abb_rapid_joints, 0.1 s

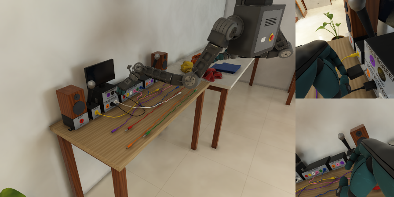R joints -33 46 -12 134 67 -14 27, 345 -98 248, 8 89 -44, 99 -2 15, 9, tips 18 30 106, 18 64 108, 7 43 75, -10 40 66. L joints 12 20 21 79 -27 -74 97, 501 656 130, 37 19 -91, 33 -94 -7, 0, tips 17 -37 107, 19 -53 109, 7 -44 65, -10 -42 57. Torso joints 491. Base. Camera -558 1273 726, 69 -56 -46, -64 -77 -1
T_ROB_R: MoveAbsJ [-32.6,46.3,-12.3,134.0,66.9,-14.4,26.7], vmax, fine, tool0;
T_ROB_R: g_MoveTo 8.6;
T_ROB_R: Set_thumb [17.8,29.8,106.1];
T_ROB_R: Set_index [17.6,63.8,107.7];
T_ROB_R: Set_middle [6.6,43.0,74.5];
T_ROB_R: Set_ring [-10.0,40.2,66.1];
T_ROB_L: MoveAbsJ [12.0,20.1,20.8,79.3,-26.5,-74.0,96.6], vmax, fine, tool0;
T_ROB_L: g_MoveTo 0.0;
T_ROB_L: Set_thumb [17.4,-37.0,106.5];
T_ROB_L: Set_index [18.9,-52.9,108.5];
T_ROB_L: Set_middle [6.7,-44.5,64.6];
T_ROB_L: Set_ring [-9.9,-42.3,57.3];
Set_torso [491.5];
Set_base [0.0,0.0,0.0];

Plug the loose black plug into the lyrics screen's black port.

T_ROB_R: g_MoveTo 9.0;
T_ROB_R: Set_thumb [17.9,29.9,106.1];
T_ROB_R: Set_index [17.0,64.0,107.7];
T_ROB_R: Set_middle [6.6,43.1,74.7];
T_ROB_R: Set_ring [-10.1,40.2,66.2];
T_ROB_L: MoveAbsJ [13.0,20.1,20.4,77.1,-27.0,-72.8,97.3], vmax, fine, tool0;
T_ROB_L: g_MoveTo 0.6;
T_ROB_L: Set_thumb [17.7,-40.8,104.7];
T_ROB_L: Set_index [19.9,-48.9,105.5];
T_ROB_L: Set_middle [6.7,-44.6,64.9];
T_ROB_L: Set_ring [-9.9,-42.3,57.5];
